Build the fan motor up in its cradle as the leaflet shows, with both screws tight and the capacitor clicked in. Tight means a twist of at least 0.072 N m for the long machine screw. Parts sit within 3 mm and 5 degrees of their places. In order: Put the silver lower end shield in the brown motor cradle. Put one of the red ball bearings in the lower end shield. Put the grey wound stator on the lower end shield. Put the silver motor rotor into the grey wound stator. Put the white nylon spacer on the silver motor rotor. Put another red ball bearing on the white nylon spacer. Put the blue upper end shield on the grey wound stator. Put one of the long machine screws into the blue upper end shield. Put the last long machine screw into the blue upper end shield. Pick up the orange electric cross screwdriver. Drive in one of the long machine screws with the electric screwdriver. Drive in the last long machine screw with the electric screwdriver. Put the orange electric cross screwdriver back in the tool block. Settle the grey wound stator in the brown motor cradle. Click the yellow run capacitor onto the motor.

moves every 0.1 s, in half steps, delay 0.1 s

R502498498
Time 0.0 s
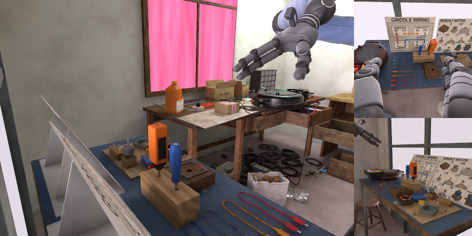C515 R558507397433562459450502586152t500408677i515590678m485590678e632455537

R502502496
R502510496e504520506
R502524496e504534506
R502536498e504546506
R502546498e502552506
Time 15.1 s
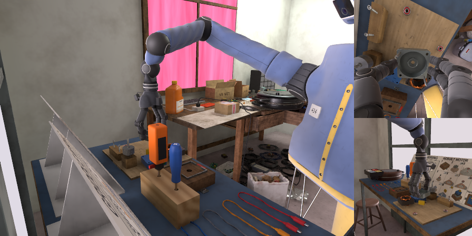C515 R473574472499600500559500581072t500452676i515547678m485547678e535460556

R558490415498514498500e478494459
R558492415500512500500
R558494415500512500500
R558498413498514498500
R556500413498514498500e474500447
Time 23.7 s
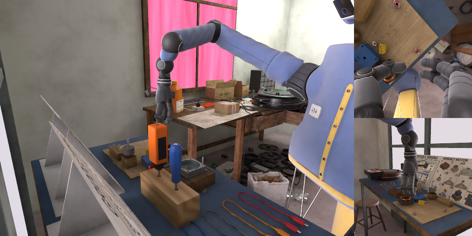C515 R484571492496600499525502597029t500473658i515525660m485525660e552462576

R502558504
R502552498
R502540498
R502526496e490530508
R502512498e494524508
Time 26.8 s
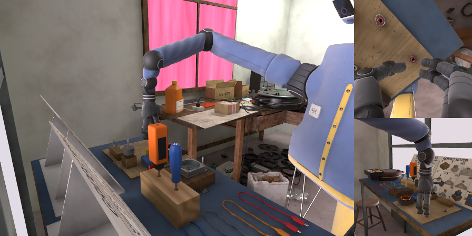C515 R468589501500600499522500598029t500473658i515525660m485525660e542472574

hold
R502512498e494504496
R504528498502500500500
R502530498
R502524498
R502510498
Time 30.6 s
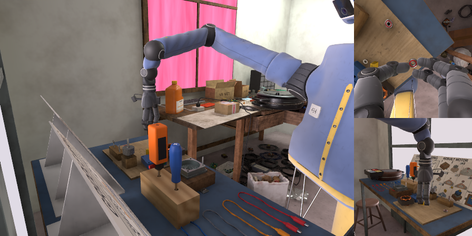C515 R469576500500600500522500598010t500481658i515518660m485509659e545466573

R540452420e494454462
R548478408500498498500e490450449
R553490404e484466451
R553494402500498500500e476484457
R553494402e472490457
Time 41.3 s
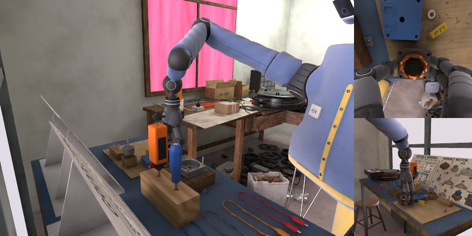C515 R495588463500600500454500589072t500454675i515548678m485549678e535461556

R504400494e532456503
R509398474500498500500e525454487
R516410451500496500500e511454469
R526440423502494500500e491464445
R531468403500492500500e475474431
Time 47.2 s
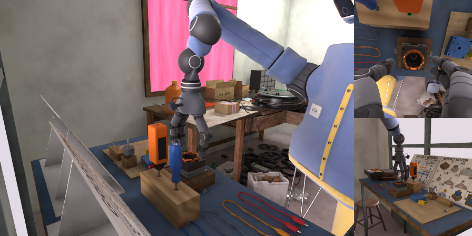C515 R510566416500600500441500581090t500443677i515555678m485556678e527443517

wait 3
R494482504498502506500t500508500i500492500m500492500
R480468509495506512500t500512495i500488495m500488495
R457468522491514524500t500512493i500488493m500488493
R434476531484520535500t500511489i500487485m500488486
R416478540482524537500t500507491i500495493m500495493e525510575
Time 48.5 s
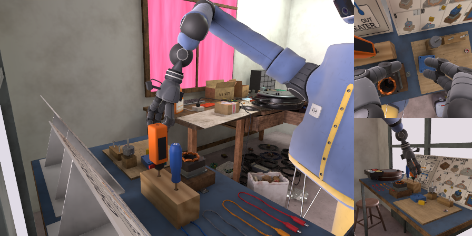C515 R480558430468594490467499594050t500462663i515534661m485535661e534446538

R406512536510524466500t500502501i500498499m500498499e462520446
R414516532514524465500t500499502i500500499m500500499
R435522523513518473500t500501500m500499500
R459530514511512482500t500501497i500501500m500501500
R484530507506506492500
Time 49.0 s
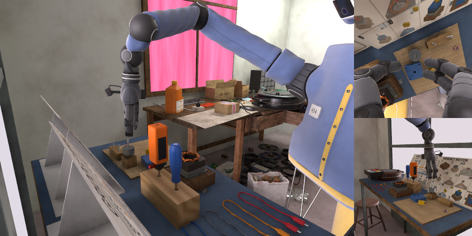C515 R457563440495600501487498599049t500463662i515534660m485534660e524451525

R498524502t500500498
R502510500
hold
hold
R502498498
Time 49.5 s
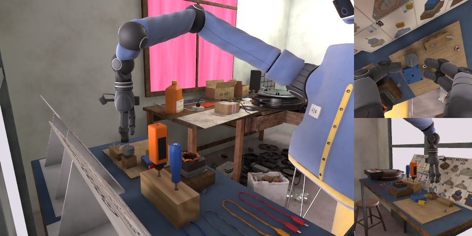C515 R454568441499600504490496599048t500464659i515534660m485535660e521454521

hold
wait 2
R504512496
R506526494500500498500
R506530494
R504528494
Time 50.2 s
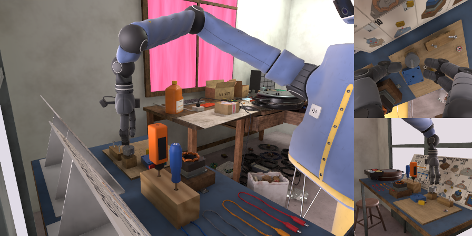C515 R455570441499600504490496599048t500464659i515534660m485535660e520456521

R504524496
R502522498
R502520498
R502516498
R502506498
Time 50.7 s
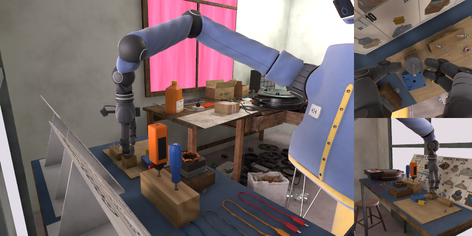C515 R455578441500600504490496599048t500464659i515534660m485535660e518460521

R502500498
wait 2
Rt500504500i500496500m500496500
Ri500495500m500495500
Rt500504500
Rt500506500i500495500m500495500
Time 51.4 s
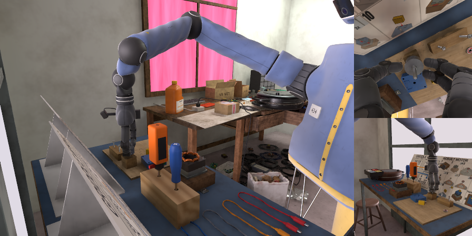C515 R455580440500600504490496599045t500466659i515533660m485533660e517461521

Ri500500501m500495500
Rt500501500i500501500m500495500
Rt500501499i500498499m500499499
Rt500505497i500493497m500495498
Rt500506497
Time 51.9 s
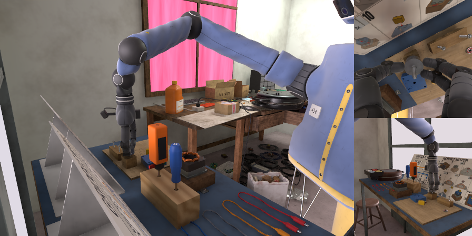C515 R455580440500600504490496599037t500470659i515530660m485528660e517461521

Rt500507497m500494498
Ri500494498
Rt500508497i500493498m500493497
hold
R502492498t500509497i500492498m500492497
R502478498
R502462498t500510496
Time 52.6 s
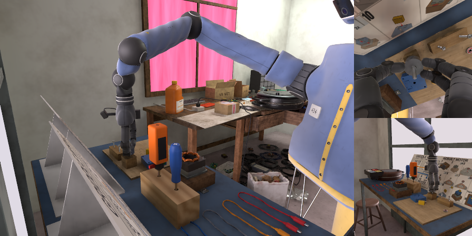C515 R455580440500600504490496599034t500471658i515528660m485528660e517461521

R504452498t500511496i500491497m500490497e510476496
R504450498t500512495i500490496m500490496e512476497
R502446498m500489496e512476497
R502440498e514474495
R514426493e527450487
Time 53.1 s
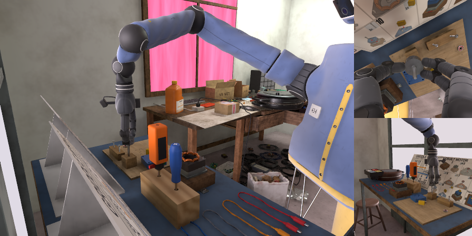C515 R455569440500600503490497599034t500472658i515528660m485528660e521454521

R531418485e539434482
R559438473e532450492
R586470464e518476505
R596490460e510488508
R596494458e508492504
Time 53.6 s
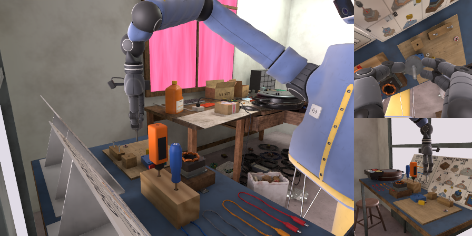C515 R464554436499600504490496599034t500472658i515528660m485528660e529441519

R596496454500502498500e506494500
R598496455e502496498
R600500455e500496496
R598504457e498498492
R592514460e493504488
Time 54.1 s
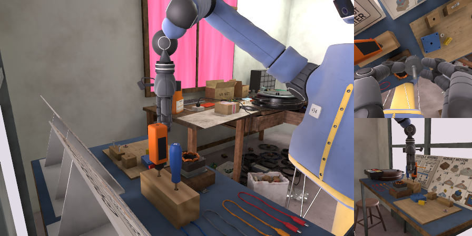C515 R493553424499600504491496599034t500472658i515528660m485528660e531438519

R580526464e487512487
R555542475e478524489
R529550485e472532493
R512544495e476530499
R504528496e486520501
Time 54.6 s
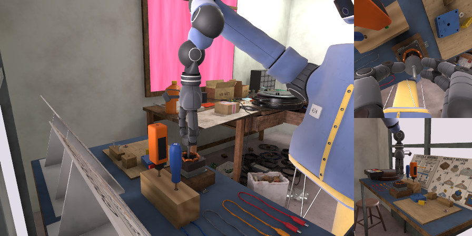C515 R510561416499600504491496599034t500472658i515528660m485528660e528441514

R504512498e492512504
Re496506506
hold
hold
hold
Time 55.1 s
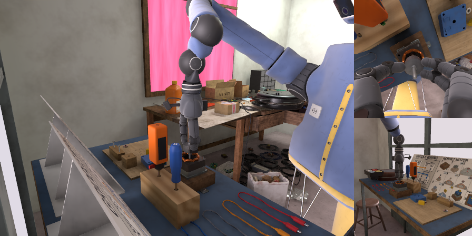C515 R510567416500600504490496599034t500472658i515528660m485528660e526443514

R500502498
R500506498502500498500
R500508498
R500508496
R502508498
R502506498
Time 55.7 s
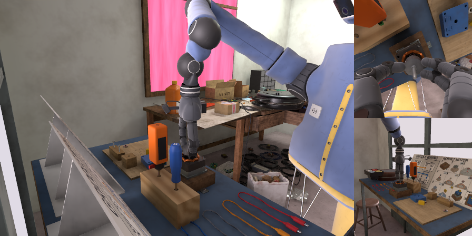C515 R510569416501600505490496599034t500472658i515528660m485528660e524445513

hold
R502498498
Rm500489494
hold
hold
R502502500
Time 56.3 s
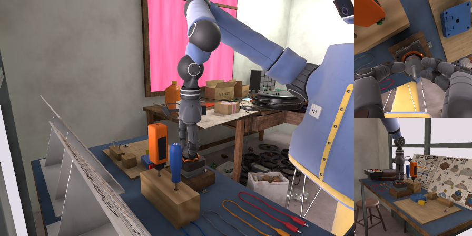C515 R510571416501600505490496599034t500472658i515528660m485528660e524446513

R502506500
R502508498
R502506498
R502506498
R502504498
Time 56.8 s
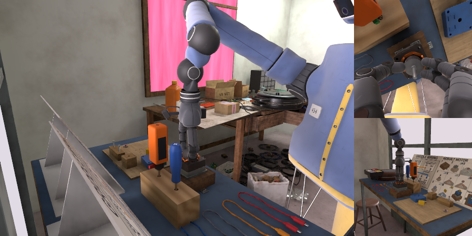C515 R510573416501600505490496599034t500472658i515528660m485528660e523447512

hold
R502500498
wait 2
Rt500506498i500495498m500494497
R502496498t500501500i500499500m500499500
Rt500498500i500501500m500501500
R502496498502500500500t500497500i500502500m500503500
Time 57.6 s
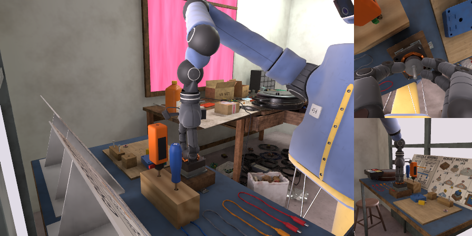C515 R510574416501600504490496599034t500471658i515529660m485528660e522448513

Rt500497500i500503500m500503500
R502498498
Rt500498500i500502500
Rm500501500
hold
hold
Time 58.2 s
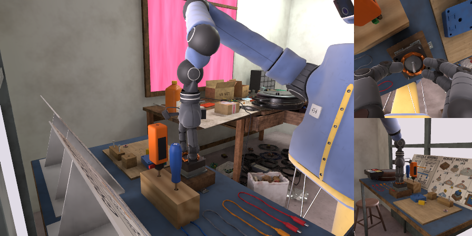C515 R510574416501600505490495599042t500467658i515532660m485532660e522448512

R502476498t500503501i500496500m500497500e510486504
R502456498t500504499i500497499m500497499e518476507
R504454498t500502500i500497500m500497500e516478507
R502466498t500503499i500497499m500497499e510486506
R500480498t500499500i500499500m500500501e506494504
Rt500502499i500497499m500498499
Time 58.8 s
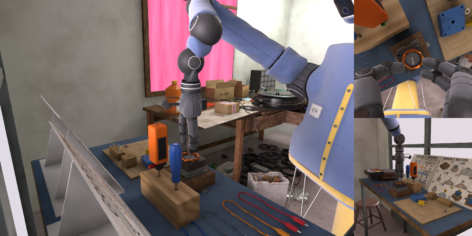C515 R510566416501600505490495599036t500470658i515529660m485529660e526442513

Rt500499500i500501500m500500501
Rt500499501
Rt500499501m500501500
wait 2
R494484508498500506500t500505500i500496500m500495500
R481470519493502514500
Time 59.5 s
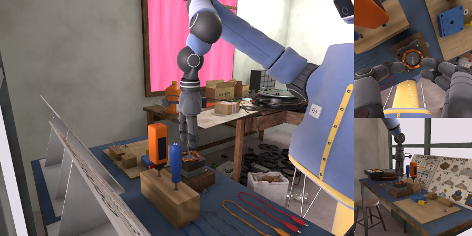C515 R510565416501600505490495599036t500470658i515529660m485529660e526442513

R460468542489502528500t500505500i500496500
R439474563484504537500t500499500i500499500m500499500
R426480575482504537500t500503498i500497499m500497498e539516616
R420486576485504531500t500499500i500499500m500499500e535524610
R418492574491506518500t500505498i500495499m500495499
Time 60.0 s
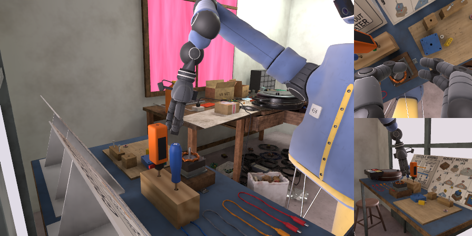C515 R494558431474596493493505600025t500475658i515524659m485523659e535442535

R414498574498506502500t500500501i500499501m500500501
R412506574505506482500t500503499i500498499m500498499
R413514572510506466500t500499501i500501501m500502501e480526497
R423530562512504463500t500499501e466522466
R438544549512504467500e456524452
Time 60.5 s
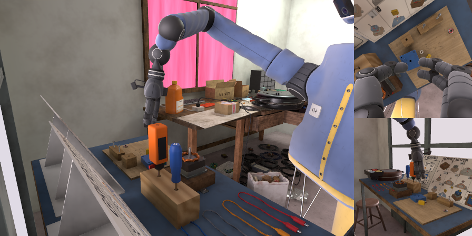C515 R471561452487599495499505600022t500477658i515522659m485521659e536450548

R463556530509504480500
R483562513506502492500
R498562504
R502558500
R504558498
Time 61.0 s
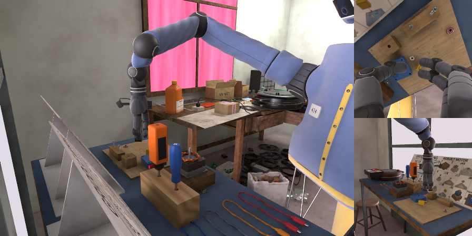C515 R464577459501600500501500600023t500476658i515522660m485522660e527457541

R504556498
R502544498e486526499
R502528498e492516500
R502512498
hold
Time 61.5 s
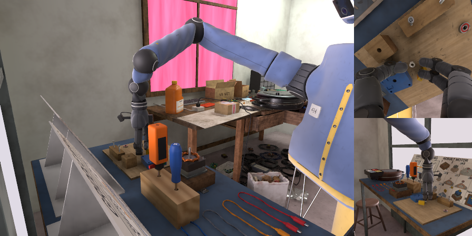C515 R464589458500600500501500600023t500476658i515522660m485522660e523464541

R502496498
hold
hold
R502512496
R504526494498498500500
R506532494
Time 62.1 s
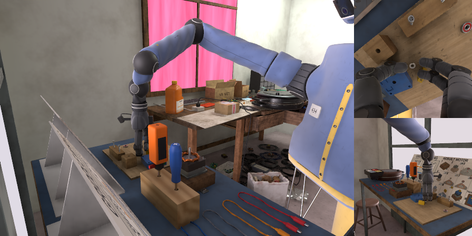C515 R464591458500600500501500600022t500476658i515522660m485520657e523465541

R506536498500500500500m500504504
R506536500t500498502m500504506
hold
Rt500497504m500505507
Rt500496504m500506508
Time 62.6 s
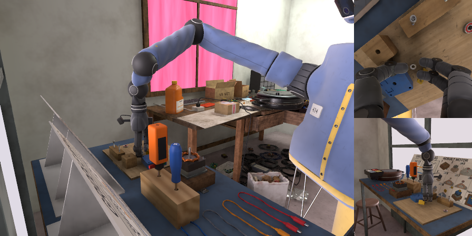C515 R464592458501600501501499600020t500478656i515522660m485519655e522466539

Rt500496505m500506509
Rt500495505m500507510
Rt500494505m500508510
Rt500494505m500509511
Rt500493505m500510512
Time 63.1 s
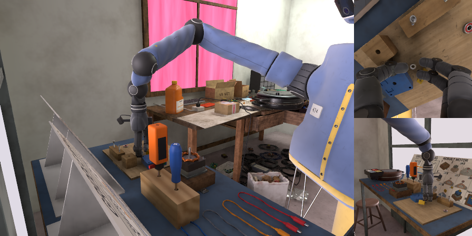C515 R464591458501600501501499600020t500478657i515522660m485519656e522466539

Rm500512512
Rt500493505m500513512
R508528500t500493505m500514512
R508520500t500492505m500515512
R508520500m500516511
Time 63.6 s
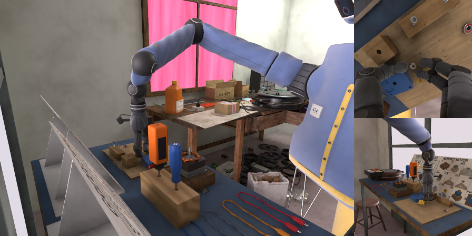C515 R464591457501600501501499600023t500475660i515522660m485518659e522466538

Rt500496501m500517510
Rt500498500m500517510
Rt500499499m500518509
R508518502t500501499m500519510
R508502504m500520509
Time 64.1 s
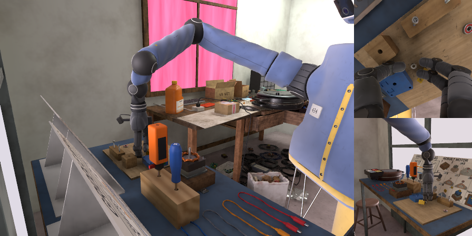C515 R464591457501600502500498600026t500472661i515522660m485519660e522465539

R508482504t500502498
R506458504t500503498m500517507
R504446500t500503498m500510503e519474513
R502478496m500491494
R502522496m500486492
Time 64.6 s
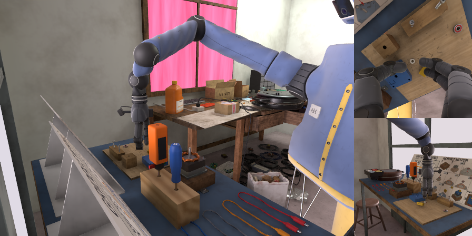C515 R464582458500600500501500600033t500475659i515522660m485538669e525461541

R500538498m500486493
R500528498m500493496
R504512498
hold
hold
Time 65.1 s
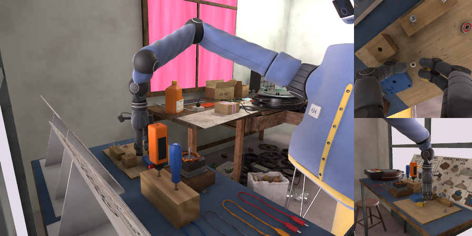C515 R464589458500600500501500600024t500476659i515522660m485523660e523465541

hold
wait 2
R500508500
R500520500
R500524500
R502522498
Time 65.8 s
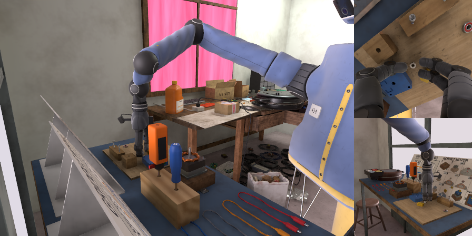C515 R464592458500600500501500600024t500476658i515522660m485523660e523466541

R506522498
R506520498
R504514498t500499501
R504514498m500501503
R504514498498502502500
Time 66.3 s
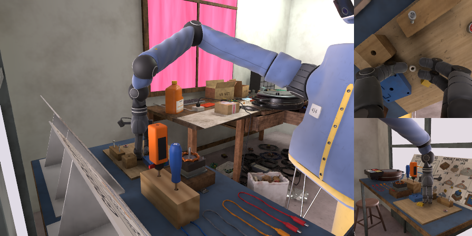C515 R464594458501600501500499600023t500476658i515522660m485522658e521468540

hold
Rm500501504
hold
Rm500501504
Rm500502505
hold
R504514498
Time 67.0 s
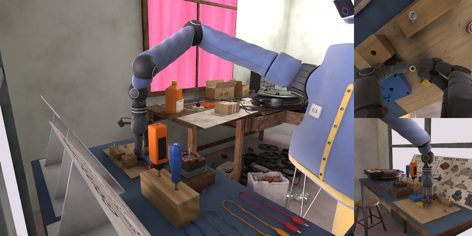C515 R464594458500600502500498600023t500476659i515522660m485522659e521467539

R504512498
R504504498m500502504
R504496498m500502504
Rm500502503
R504498500
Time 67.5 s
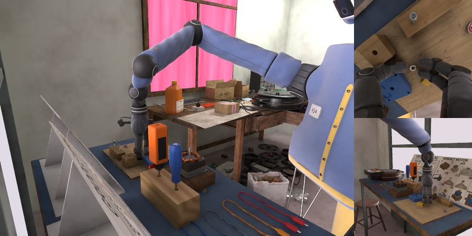C515 R464594458500600501501499600024t500476659i515522660m485523663e522467540

Rm500502501
Rm500502500
R502496498
R502480498m500502499
R502460498t500501499m500500498e510480502
